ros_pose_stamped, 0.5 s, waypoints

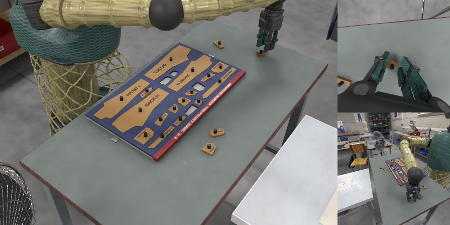R 778 303 40, -1 0 -100, 91 -42 -1, 32. Base. Camera 1214 -1046 996, -40 58 -71, 83 56 -1
pose: {position: {x: 0.7781, y: 0.3027, z: 0.0404}, orientation: {x: -0.843, y: -0.537, z: 0.003, w: 0.002}}
gripper: {position: 0.0319}
base: {forward: 0.0000, left: 0.0000, turn_left: 0.000}

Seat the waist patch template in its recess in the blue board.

pose: {position: {x: 0.7782, y: 0.2996, z: 0.0201}, orientation: {x: -0.844, y: -0.536, z: 0.001, w: 0.001}}
